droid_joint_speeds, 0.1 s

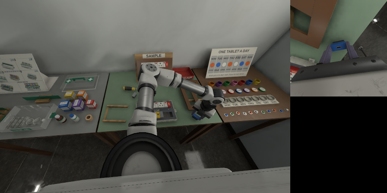R joints 2 92 105 107 92 76 -60, 517 -386 31, 1 1 -100, -76 -65 -1, 45. Torso joints 662. Base. Head -4 53. Camera 244 -6 646, 61 -5 -79, -8 -100 0

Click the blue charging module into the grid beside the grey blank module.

[0.00, 0.00, 0.00, 0.00, 0.00, 0.00, 0.00, 0.69, 0.000, 0.000, 0.000, 0.00, 0.00, 0.00]
